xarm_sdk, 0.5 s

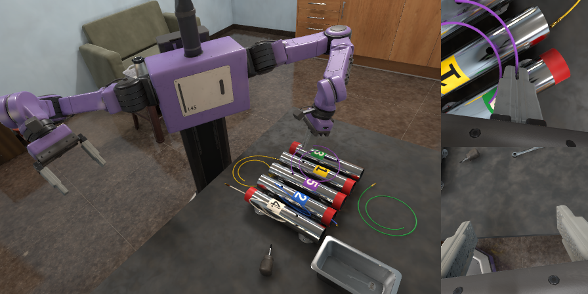R 410 -393 309, 58 40 -71, 57 -82 0, 94. L 372 266 104, -5 -27 -96, -98 19 0, 2. Base. Camera 959 -167 737, -74 17 -65, 33 94 -13
right.set_servo_cartesian([410.2, -392.9, 308.6, 179.7, -45.2, 35.2])
right.set_gripper_position(850)
left.set_servo_cartesian([371.9, 266.2, 103.7, -180.0, -15.8, -100.7])
left.set_gripper_position(19)
base.move(0.0, 0.0, 0.0)

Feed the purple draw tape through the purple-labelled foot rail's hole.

right.set_servo_cartesian([410.2, -393.1, 308.5, 179.7, -45.2, 35.2])
left.set_servo_cartesian([383.7, 243.3, 99.8, -180.2, -8.1, -86.7])
left.set_gripper_position(0)
